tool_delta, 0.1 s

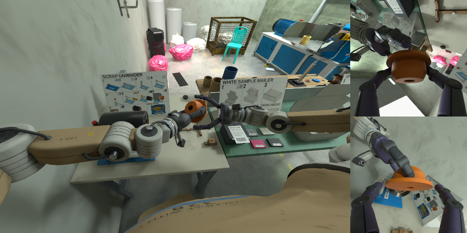R 90 338 340, -100 -3 10, 10 -40 91, 118, tips 0 -67 146, 0 67 147. L 72 326 334, 59 28 76, -74 56 37, 66, tips 0 42 146, 0 -40 146. Base. Head -21 47. Camera 623, 0 74 68, 100 0 0

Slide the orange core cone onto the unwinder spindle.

R500500500500500500498t500503500i500498500 L500499500500500500486t500470493i500543486 B500500500 E500500
